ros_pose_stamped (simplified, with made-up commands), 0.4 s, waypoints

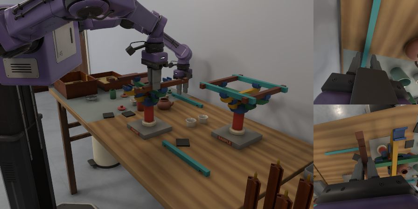R 454 -49 1024, 0 0 -100, -62 79 0, 15. L 580 420 848, 0 0 -100, -78 -62 0, 33. Base. Camera 506 -956 1304, -4 93 -36, 100 5 0
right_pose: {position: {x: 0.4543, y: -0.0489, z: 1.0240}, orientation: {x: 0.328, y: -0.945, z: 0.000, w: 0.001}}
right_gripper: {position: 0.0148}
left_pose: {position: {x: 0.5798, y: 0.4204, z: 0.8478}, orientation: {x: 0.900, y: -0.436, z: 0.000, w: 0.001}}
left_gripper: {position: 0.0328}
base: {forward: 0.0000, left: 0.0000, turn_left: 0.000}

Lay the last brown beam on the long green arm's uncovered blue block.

right_pose: {position: {x: 0.4539, y: -0.0488, z: 1.0179}, orientation: {x: 0.328, y: -0.945, z: -0.001, w: 0.001}}
right_gripper: {position: 0.0084}
left_pose: {position: {x: 0.5796, y: 0.4200, z: 0.8480}, orientation: {x: 0.900, y: -0.436, z: 0.000, w: 0.001}}
